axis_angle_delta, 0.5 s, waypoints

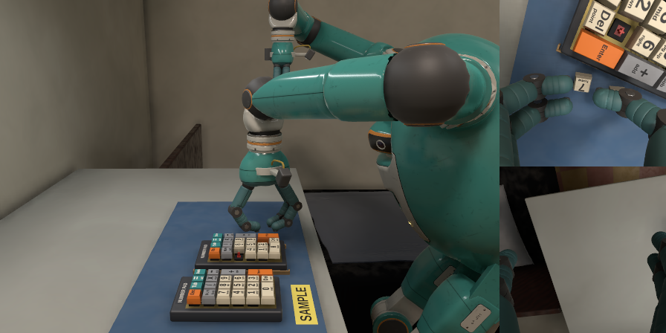R 392 -133 221, 0 0 -100, 0 100 0, 126, tips 0 -75 146, 12 74 147, -12 74 147. L 400 317 37, 0 1 -100, 89 46 0, 17, tips 0 18 130, 12 -17 131, -12 -16 131. Camera 337 1071 349, 11 -96 -25, -99 -12 -1

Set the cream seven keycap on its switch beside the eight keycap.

right position: 0.0 0.0 0.0
left position: 0.0 0.1 -1.9; rotation: -0.12 0.19 -0.97 0.1; gripper: 1.1; thumb: 0.0 -0.4 0.0; index: 0.0 0.4 0.0; middle: 0.0 0.4 0.0
